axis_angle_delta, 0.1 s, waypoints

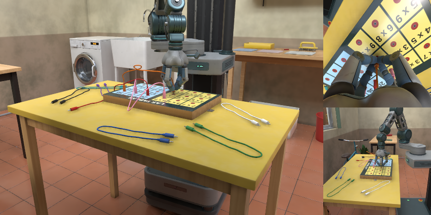R 412 63 65, 1 -1 -100, 99 -12 1, 7, tips 0 -11 153, 10 0 153, 0 15 155, -17 0 155. Base. Camera 1472 548 349, -85 -44 -31, -46 89 -1

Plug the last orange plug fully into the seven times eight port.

position: -0.1 0.0 -0.1; rotation: -0.82 -0.49 0.30 0.5; gripper: 0.1; thumb: 0.0 0.3 -0.1; index: -0.7 0.0 -0.4; middle: 0.0 -1.3 -0.7; ring: 1.3 0.0 -0.6
base: 0.0 0.0 0.0
